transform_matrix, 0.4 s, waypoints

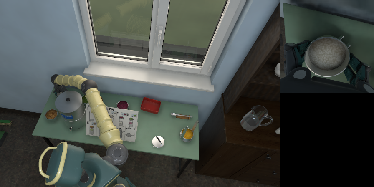R 981 -290 25, 0 0 -100, -83 -56 0, 103. Base. Camera -316 11 1735, 40 -41 -82, -68 -73 4
matrix: 0.562 -0.827 0.000 0.981 -0.827 -0.562 0.003 -0.290 -0.003 -0.002 -1.000 0.025; gripper: 0.103
base: 0.000 0.000 0.000

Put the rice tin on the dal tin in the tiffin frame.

matrix: 0.562 -0.827 0.006 0.980 -0.827 -0.562 -0.003 -0.290 0.006 -0.003 -1.000 0.070; gripper: 0.093
